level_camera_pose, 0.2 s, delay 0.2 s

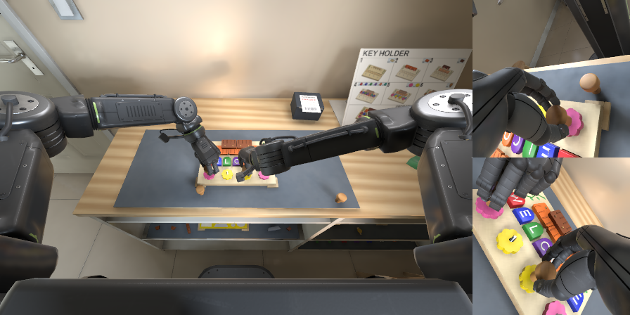R 34 500 316, 1 100 -1, -39 1 92, 24, tips 14 21 105, 20 58 106, 5 57 105, -9 36 47, -18 35 43. L -95 500 316, -1 100 0, -70 -1 71, 24, tips 13 -19 105, 20 -56 105, 5 -57 105, -8 -36 47, -18 -35 42. Base. Head 0 54. Camera 569, 0 81 59, 100 0 0
R509625329501600499461501592024t500500500i500500500m500500500r500500500l500500500 L476625329499600500430499571024t500500500i500500500m500500500r500500500l500500500 B500500500 E500500

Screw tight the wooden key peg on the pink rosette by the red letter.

R508625329501600499406501535032t500496500i499505500m500505500l500500501 L476625329499600501400499498027t501501500i500498500m500499500
